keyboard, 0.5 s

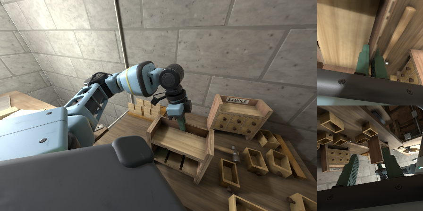R 508 233 -191, -48 66 57, -77 0 -64, 44. L 99 314 307, 27 95 -13, 41 0 91, 6. Base. Head 55 35. Camera 1330, 0 57 82, 100 0 0

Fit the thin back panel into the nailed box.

L> z20
